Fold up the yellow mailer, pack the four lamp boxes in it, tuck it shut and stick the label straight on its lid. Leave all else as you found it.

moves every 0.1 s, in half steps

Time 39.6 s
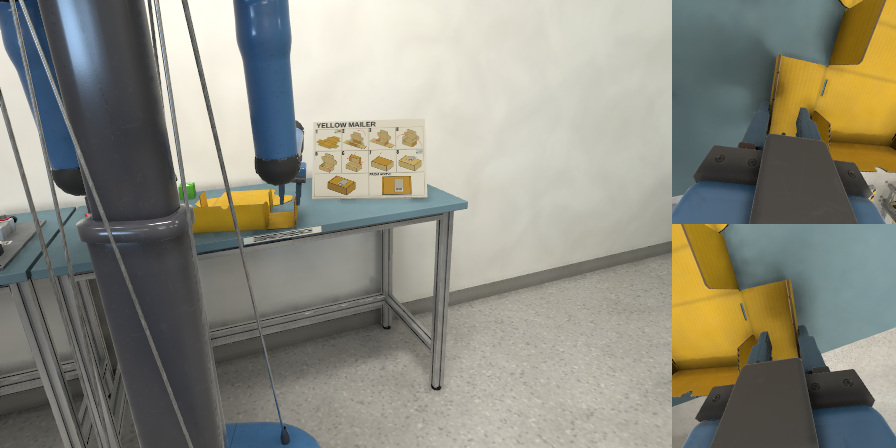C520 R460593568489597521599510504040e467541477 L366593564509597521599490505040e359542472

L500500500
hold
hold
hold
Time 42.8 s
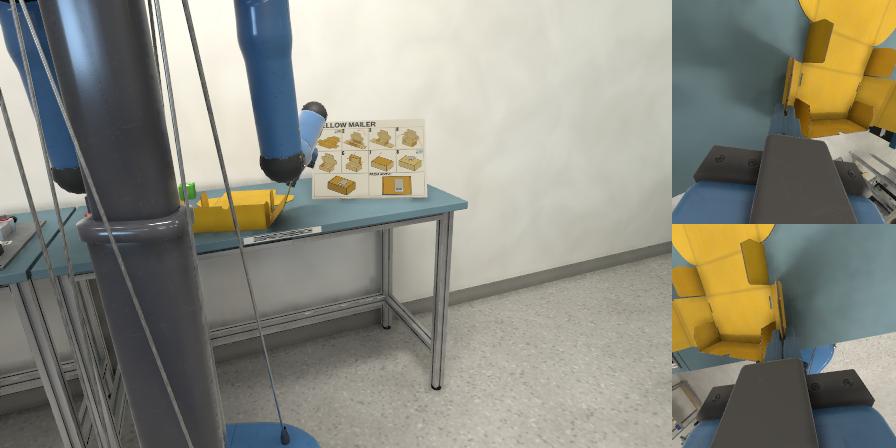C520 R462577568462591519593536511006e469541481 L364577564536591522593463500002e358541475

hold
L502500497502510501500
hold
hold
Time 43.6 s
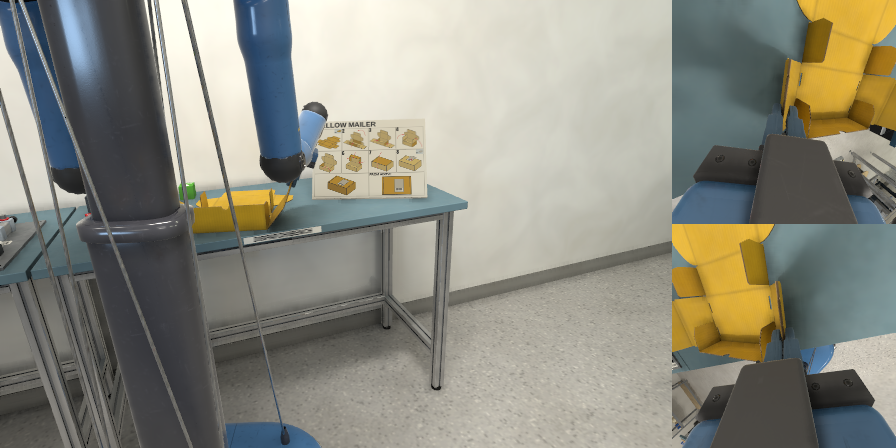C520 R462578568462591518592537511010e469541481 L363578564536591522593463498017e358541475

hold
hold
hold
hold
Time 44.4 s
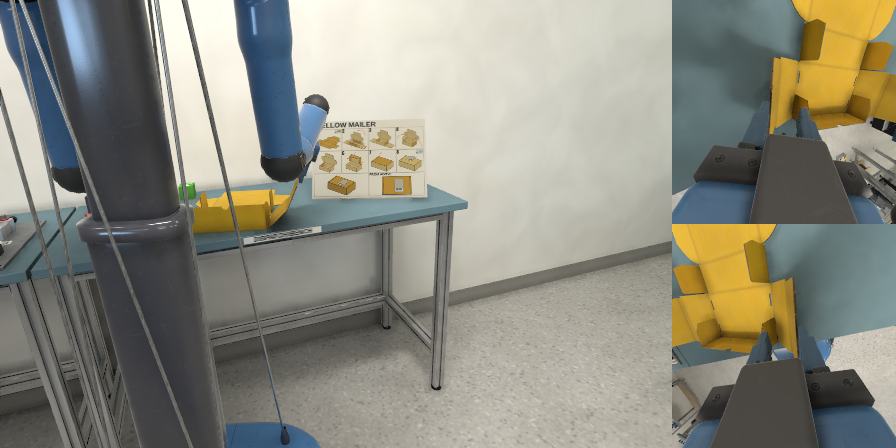C520 R464572567464591519593534513040e470541481 L362571563536591521593464496040e357541476

R477474500510496477500 L515470530502498504500
R441498504508496481500 L541484561502496507500
R407524508501498488500 L560496588503494510500
R389544509493502502500 L566512603503494512500
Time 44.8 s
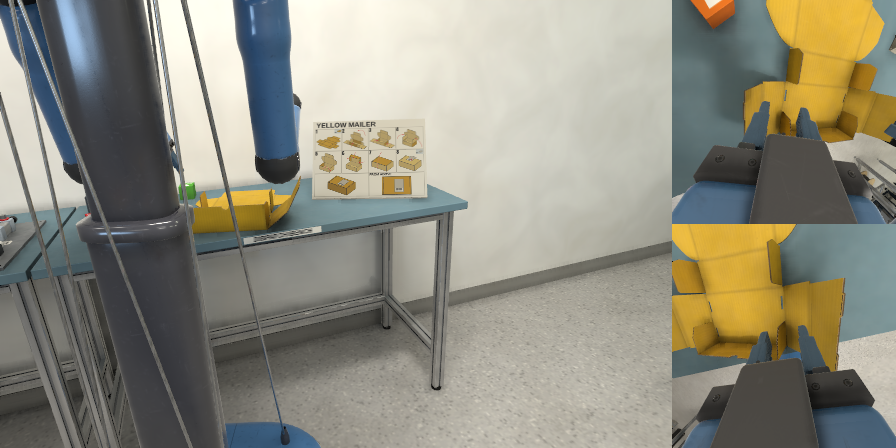C520 R448573568475594521596522516040e467541480 L372569578530592524595470499040e358540486

R383554507488504516500 L564528609500494516500
R382562504486504517500 L551554604498494522500
R386566502489504514500 L533576594499494524500
R402562499493502509500 L516582576499496524500
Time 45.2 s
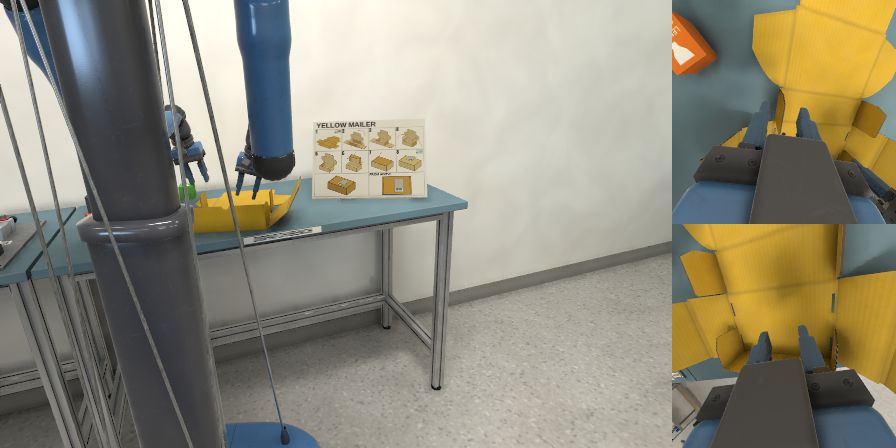C520 R423587569466593513594533510040e463540484 L381582601513596523599486504040e363533506

R417558498496502502500 L505580562498498522500
R429552500 L500572551498498519500
R444542500499500502500 L501556541499500514500
R464526500 L500536526500500510500
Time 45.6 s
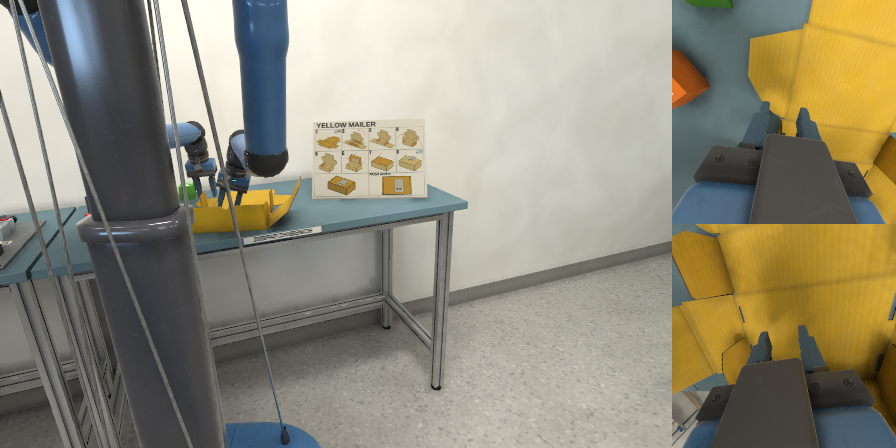C520 R409598569466593512594533509040e459539488 L382597611500598521600499504040e368523521

R486512499 L500516510
hold
hold
hold
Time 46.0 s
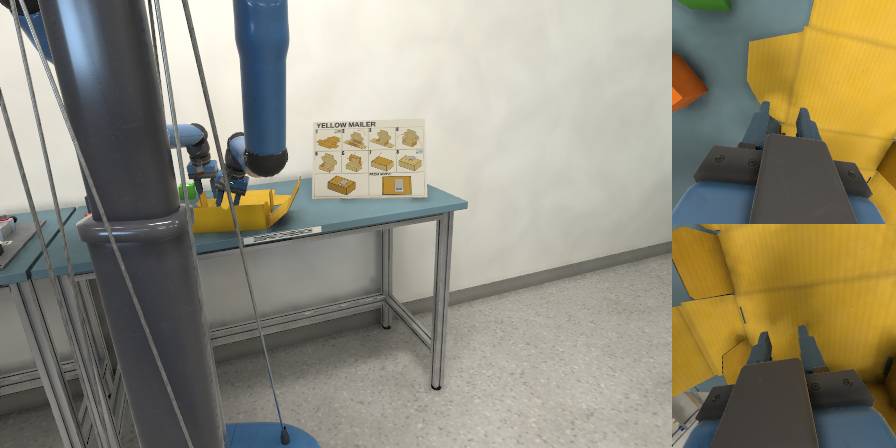C520 R408599569465593512594534509040e459539489 L382598612499598521600500504040e369522523

hold
hold
L499502502
hold
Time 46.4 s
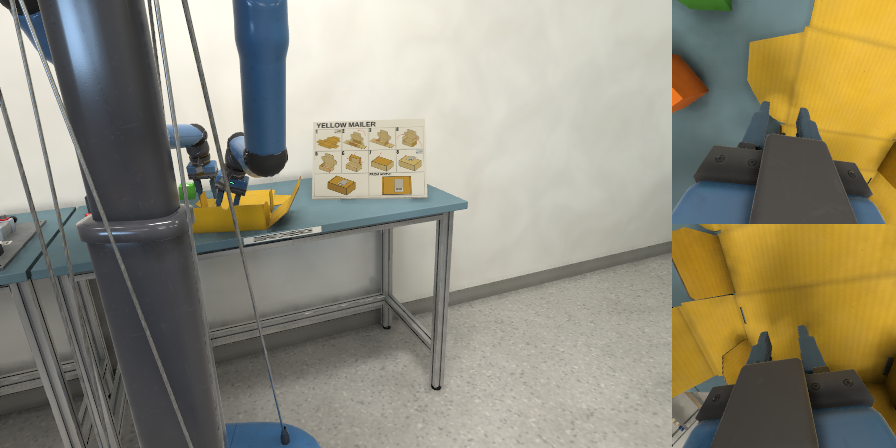C520 R408599569465593512594534509040e459539489 L382598612499598521600500504040e369522523

hold
hold
R500498500500500500460 L500498500500500500460
hold
hold
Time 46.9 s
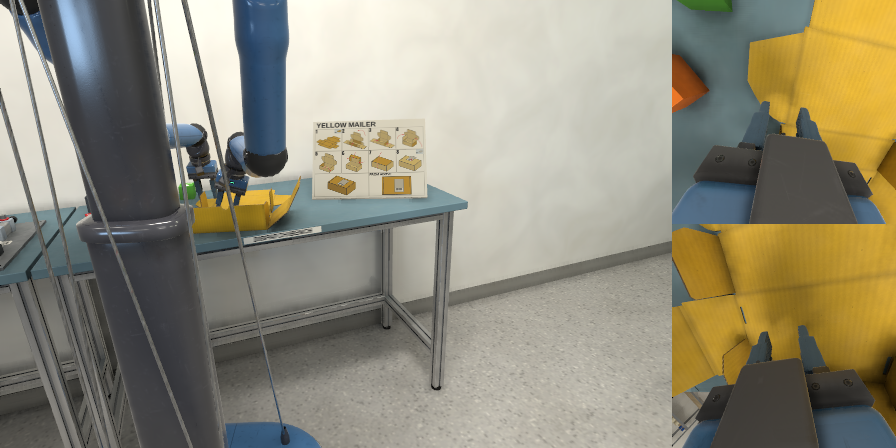C520 R408599569465593512594534509040e459539489 L382598612499598521600500504040e369521523

hold
hold
hold
hold
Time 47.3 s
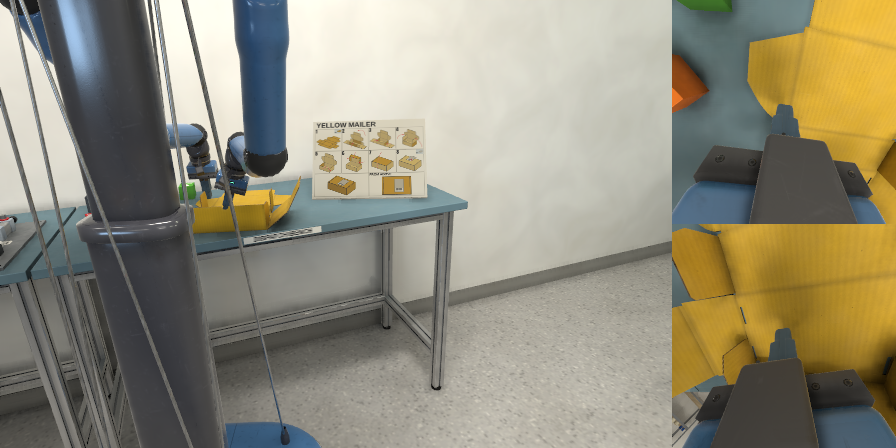C520 R408599569465593512594534509000e459539489 L382598612499598521600500504000e369521523

hold
R500508500
R502522497
R504528498 L500500490
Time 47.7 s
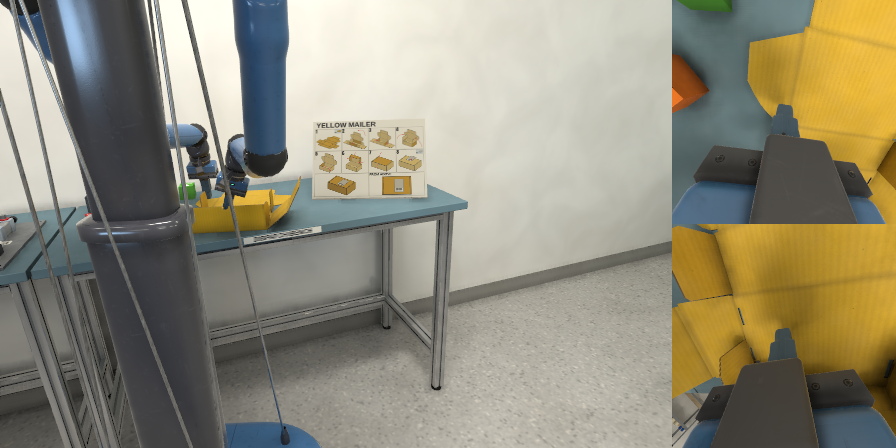C520 R408601569465593512594534509000e459539489 L382598612499598521600500504000e369521523

R504530498500498500500 L501500476
R501526498 L503496464
R501522498 L502488458502498501500
R501522498 L502482458504498501500
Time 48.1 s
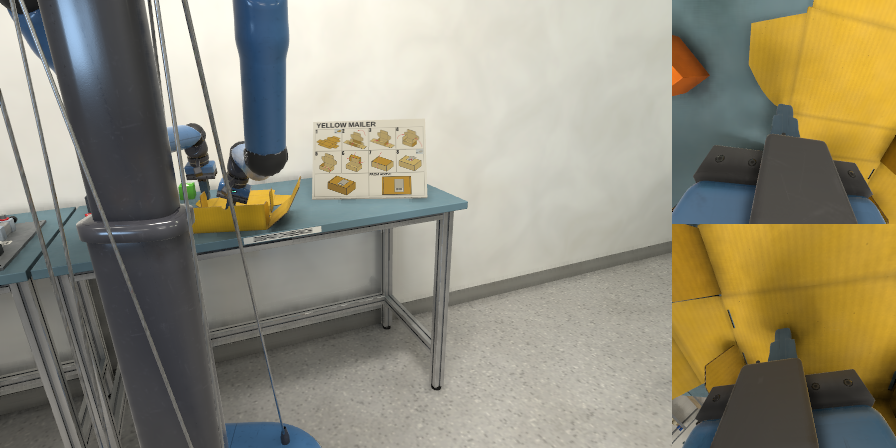C520 R408605569465593511593534510000e459539489 L382596605499597522600500505000e368527515

L502478458504500501500
L502480456503500500500
L502478456503500500500
L503482451503500500500
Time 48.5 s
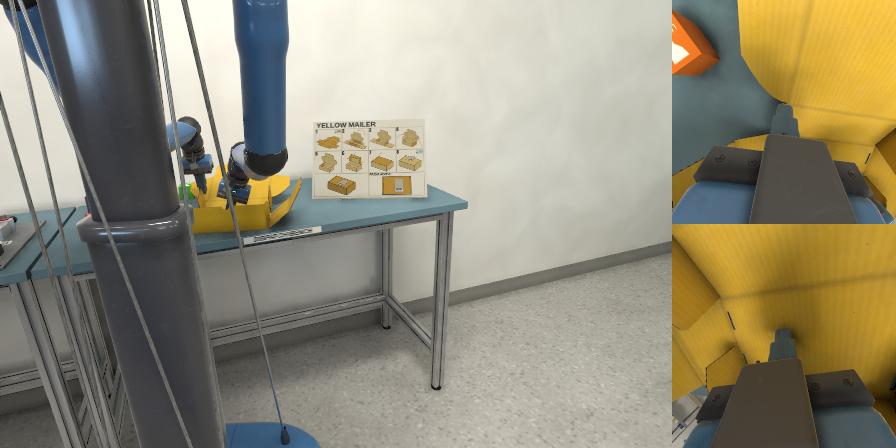C520 R408606569464593511593535510000e459539490 L383589599499596528600500505000e367534503

L502490448502500501500
L502498446502500501500
L502506446503500500500
L501512447503500500500
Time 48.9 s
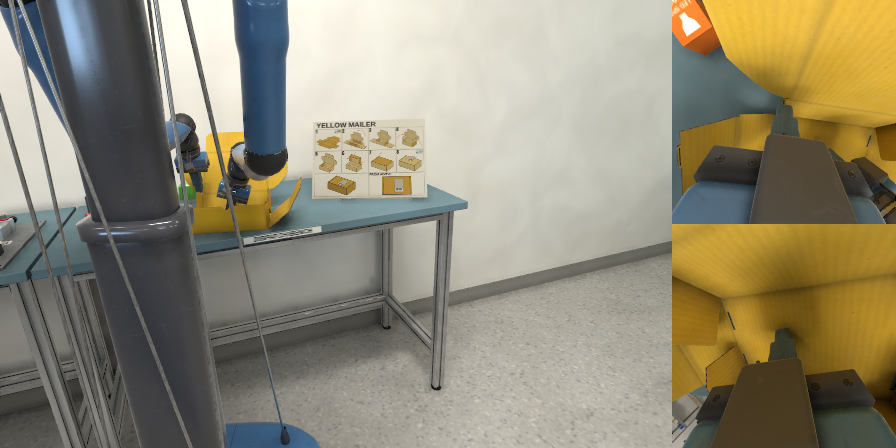C520 R408606569464593511593535510000e459539490 L383585587498594535600500505000e365539490

L501518450502500501500
L502522456502500501500
L501526463
L500524474500500500500
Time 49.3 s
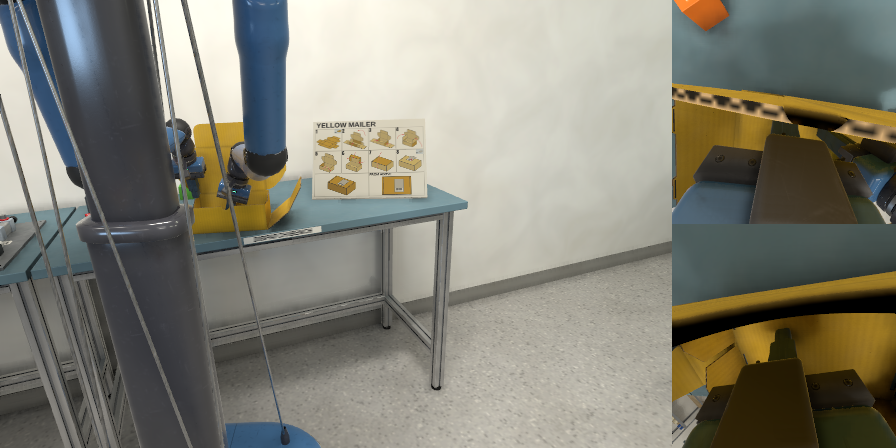C520 R408606569464593511593535510000e459539490 L384586576498593538600500505000e363541478

L500518487
hold
hold
R499494502501500498534
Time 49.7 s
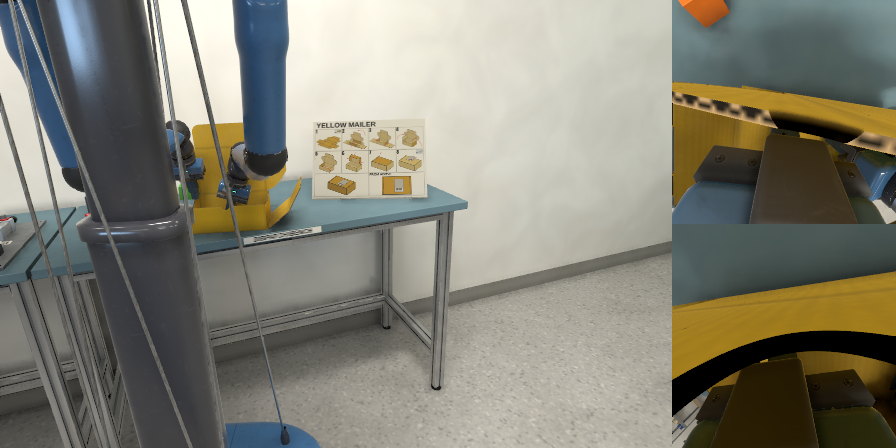C520 R408606569464593511593535510000e459539490 L384586575498592539600500505000e362541476

R500464503
R506428505502502497500
R521410506505502494500
R549424513510502485500
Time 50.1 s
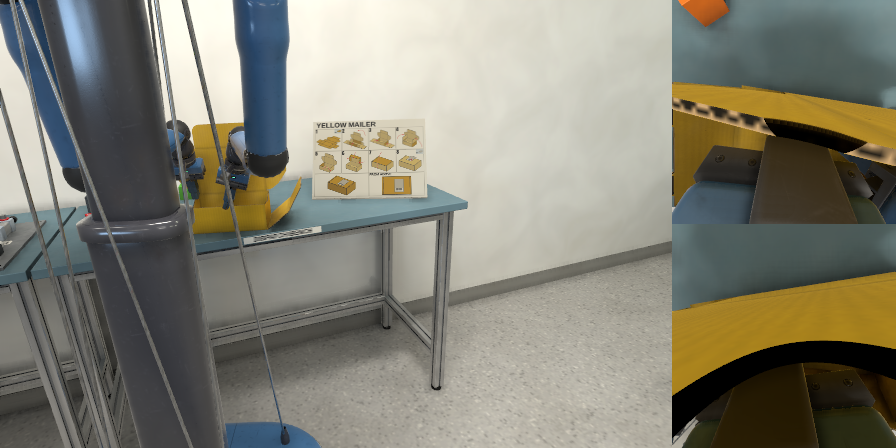C520 R410592569467593513594532510009e459539488 L384587575498592539600500505000e362541476

R578450521515504478500
R594470526518506474500
R599482527519506472500
R593496525518506474500
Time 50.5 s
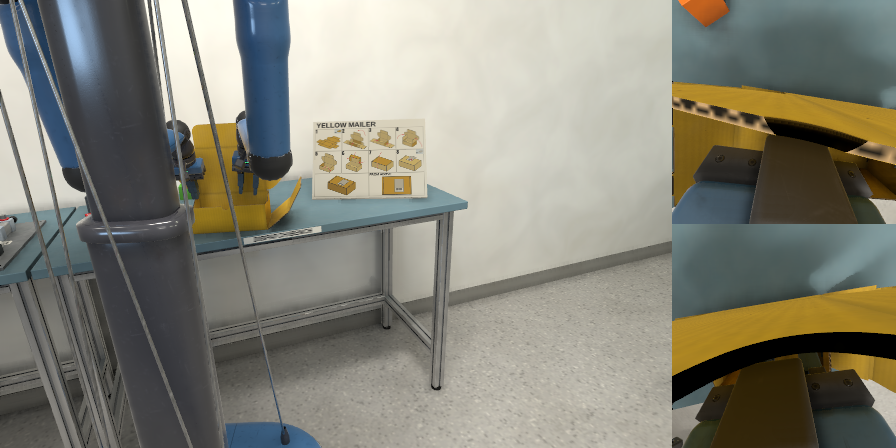C520 R427584573483595525598515509034e462540484 L384587575498592539600500505000e362541476

R580512522516504477500
R550534514510502485500
R522550507503502492500
R508552503
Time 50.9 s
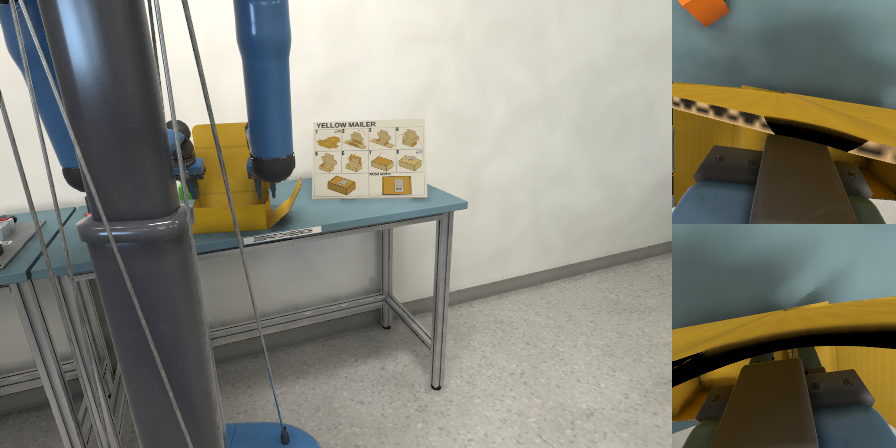C520 R441590577497594534600501507034e464541481 L384587575498592539600500505000e362541476

R502544501501500498500
R500526500
hold
hold
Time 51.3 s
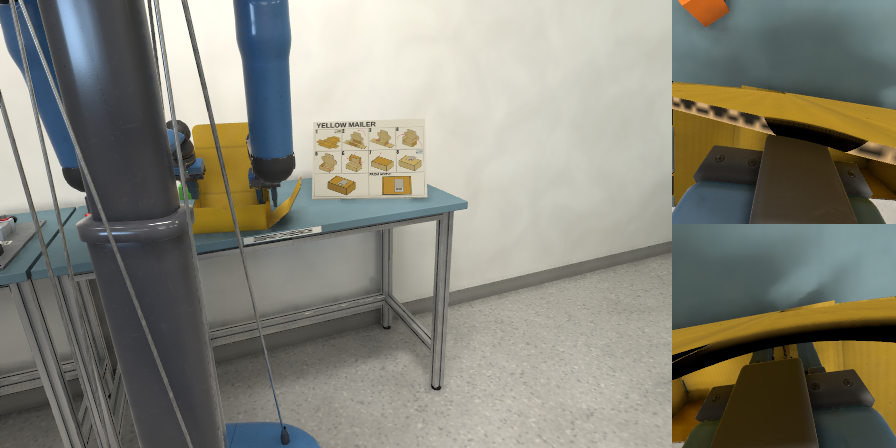C520 R442596577497594534600500507034e464541480 L384587575498592539600500505000e362541476

hold
R499500502500500500466
hold
hold
R500502500
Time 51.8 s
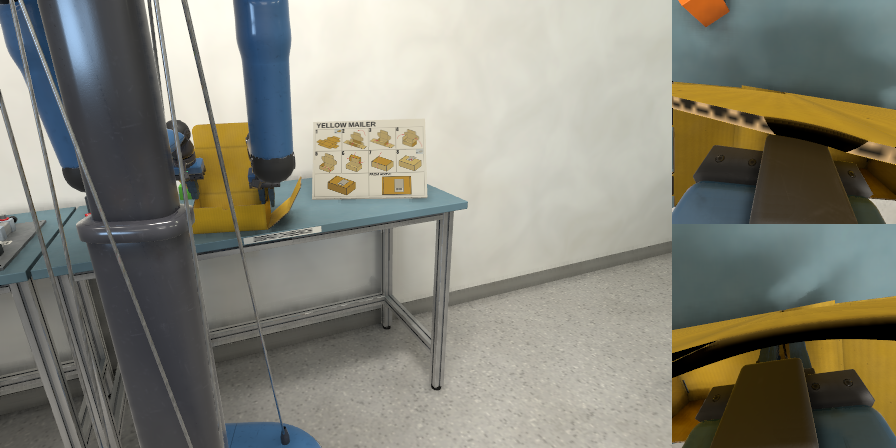C520 R441596577497594534600500507011e464541480 L384587575498592539600500505000e362541476

hold
hold
hold
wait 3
L498492496497500500540
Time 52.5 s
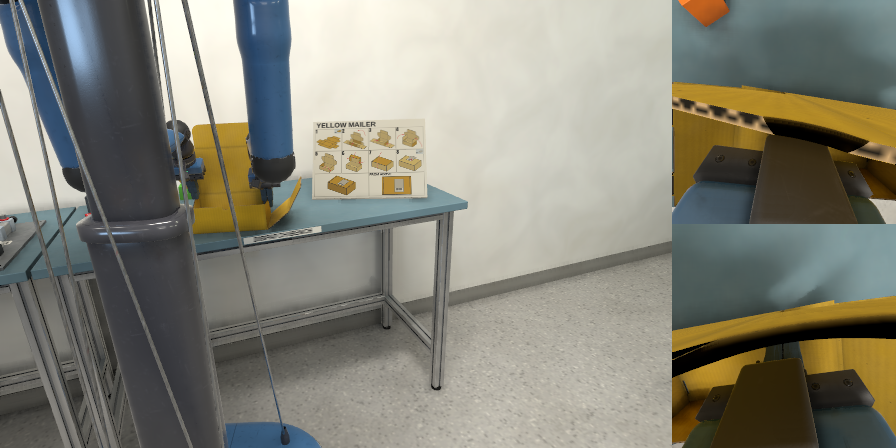C520 R442596577497594535600500507006e464541480 L384586575498592538600500505000e362541476

L494466495497502498540
L472448496500508490540
L445450490502514481540
L417452486507518472540
